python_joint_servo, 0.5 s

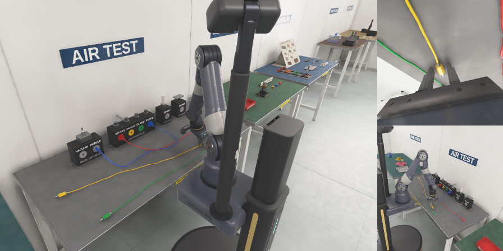R joints 28 36 118 -40 28 114, 313 -209 16, -9 -30 -95, 96 -27 0, 32. Torso joints 526. Base. Camera -366 724 800, 56 -66 -50, -75 -66 3
arm.servo_j([0.482, 0.624, 2.068, -0.702, 0.490, 1.998])
arm.gripper.move(0.032)
torso.move(0.526)
base.move(0.000, 0.000, 0.000)

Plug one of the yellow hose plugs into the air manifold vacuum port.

arm.servo_j([0.480, 0.627, 2.066, -0.705, 0.489, 2.002])
arm.gripper.move(0.000)
